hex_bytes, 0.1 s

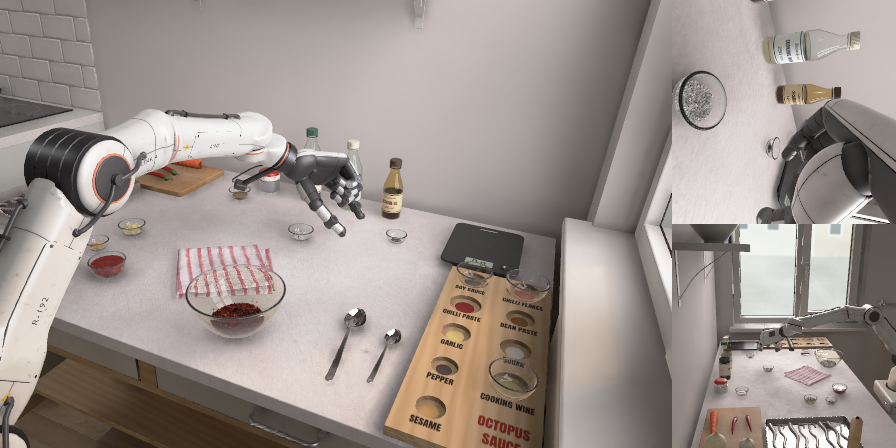R 52 483 1022, 64 70 -32, 46 -2 89, 47, tips 22 19 177, 21 113 178, 9 62 105, -14 57 94, -31 55 85. Base. Camera 568, 2 44 90, 100 -5 0

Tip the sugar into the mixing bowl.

9157FF713800800800A70800800800800800800800800800800800800800800800800800800
